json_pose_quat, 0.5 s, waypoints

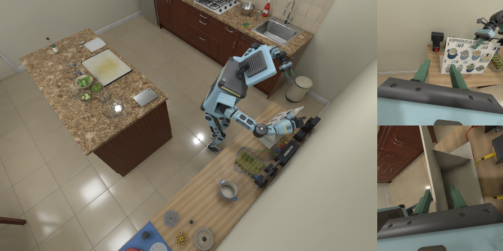R 584 -77 232, -15 62 -77, 76 -42 -49, 46. L 503 300 389, 65 -54 -53, -64 -77 -1, 48. Base. Camera 108 -1240 1643, -20 48 -85, 93 36 -2
{"right": {"position": [0.584, -0.077, 0.232], "rotation": [0.332, -0.840, -0.423, -0.080], "gripper": 0.046}, "left": {"position": [0.503, 0.300, 0.389], "rotation": [0.163, 0.820, -0.301, 0.458], "gripper": 0.048}, "base": [0.000, 0.000, 0.000]}

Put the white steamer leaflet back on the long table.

{"right": {"position": [0.597, -0.085, 0.258], "rotation": [0.331, -0.840, -0.423, -0.079]}}
